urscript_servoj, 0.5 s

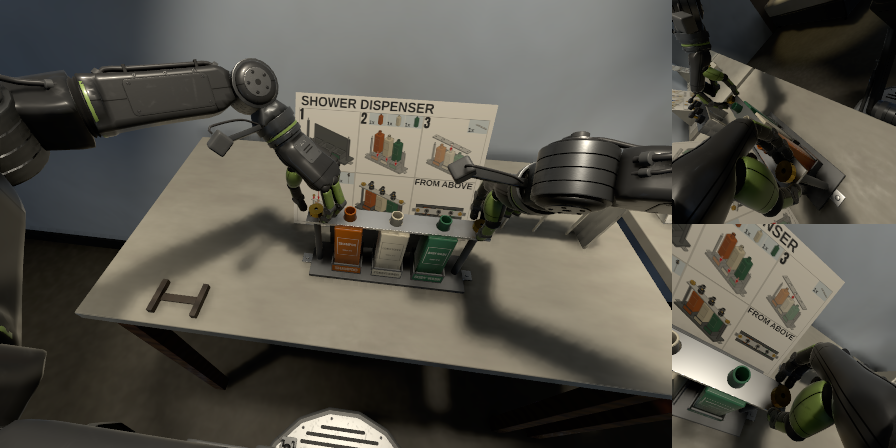R joints 119 51 -123 126 61 -68 90, 457 -202 174, -2 -1 -100, 99 -14 -2, 32, tips 15 23 124, 24 71 126, 6 71 125, -10 41 64, -22 39 58. L joints 100 37 -105 88 133 -66 -70, 459 93 171, 0 1 -100, 34 94 1, 32, tips 15 -23 124, 24 -70 125, 6 -70 125, -10 -41 64, -22 -39 58. Torso joints 425. Base. Head 7 50. Camera 100 9 569, 64 8 -77, 12 -99 0
servoj([2.0802, 0.8891, -2.1395, 2.2005, 1.0700, -1.1891, 1.5633]) # right
rq_move(169) # right
set_thumb([0.015, 0.023, 0.124]) # right
set_index([0.024, 0.071, 0.126]) # right
set_middle([0.006, 0.071, 0.125]) # right
set_ring([-0.010, 0.041, 0.064]) # right
set_little([-0.022, 0.039, 0.058]) # right
servoj([1.7540, 0.6382, -1.8303, 1.5337, 2.3249, -1.1545, -1.2266]) # left
rq_move(170) # left
set_thumb([0.015, -0.023, 0.124]) # left
set_index([0.024, -0.070, 0.125]) # left
set_middle([0.006, -0.070, 0.125]) # left
set_ring([-0.010, -0.041, 0.064]) # left
set_little([-0.022, -0.039, 0.058]) # left
set_torso([0.425])
set_base([0.000, 0.000, 0.0000])
set_head([0.1216, 0.8730])

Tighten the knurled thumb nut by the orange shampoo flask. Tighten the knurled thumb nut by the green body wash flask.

servoj([2.0841, 1.0688, -2.1658, 2.0697, 1.4726, -0.7405, 0.4134]) # right
set_index([0.023, 0.071, 0.126]) # right
set_ring([-0.010, 0.040, 0.065]) # right
set_little([-0.021, 0.039, 0.060]) # right
servoj([2.0205, 0.7416, -2.1430, 1.8991, 1.9417, -0.5957, -0.2051]) # left
rq_move(169) # left
set_middle([0.007, -0.070, 0.125]) # left
set_ring([-0.010, -0.040, 0.066]) # left
set_little([-0.022, -0.039, 0.060]) # left
set_base([0.000, 0.000, -0.0001])
